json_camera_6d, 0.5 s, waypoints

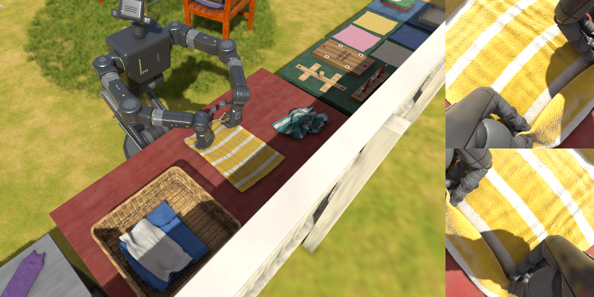R -115 -48 1477, -52 6 85, 68 64 37, 0, tips 15 38 126, 21 54 126, 4 49 126, -12 47 122, -28 49 110. L 6 -139 1554, -51 6 86, -30 -95 -12, 0, tips 17 -35 125, 22 -51 126, 8 -49 124, -12 -47 122, -28 -49 109. Base. Camera 1951, 2 -61 -79
{"right": {"position": [-0.115, -0.048, 1.477], "rotation": [0.524, -0.769, 0.367, 0.677, 0.637, 0.368], "gripper": 0.000, "thumb": [0.015, 0.038, 0.126], "index": [0.021, 0.054, 0.126], "middle": [0.004, 0.049, 0.126], "ring": [-0.012, 0.047, 0.122], "little": [-0.028, 0.049, 0.110]}, "left": {"position": [0.006, -0.139, 1.554], "rotation": [-0.806, 0.314, -0.502, -0.298, -0.948, -0.115], "gripper": 0.000, "thumb": [0.017, -0.035, 0.125], "index": [0.022, -0.051, 0.126], "middle": [0.008, -0.049, 0.124], "ring": [-0.012, -0.047, 0.122], "little": [-0.028, -0.049, 0.109]}, "base": [0.000, 0.000, 0.000]}

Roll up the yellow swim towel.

{"right": {"position": [-0.111, -0.045, 1.473], "rotation": [0.512, -0.767, 0.388, 0.719, 0.629, 0.295], "gripper": 0.018, "thumb": [0.015, 0.026, 0.124], "index": [0.021, 0.067, 0.126], "middle": [0.003, 0.067, 0.126], "ring": [-0.013, 0.072, 0.123], "little": [-0.029, 0.071, 0.110]}, "left": {"position": [0.010, -0.137, 1.549], "rotation": [-0.817, 0.317, -0.481, -0.337, -0.940, -0.047], "gripper": 0.023, "thumb": [0.015, -0.024, 0.125], "index": [0.021, -0.067, 0.126], "middle": [0.004, -0.070, 0.126], "ring": [-0.013, -0.067, 0.123], "little": [-0.029, -0.071, 0.110]}, "base": [0.000, 0.000, 0.000]}
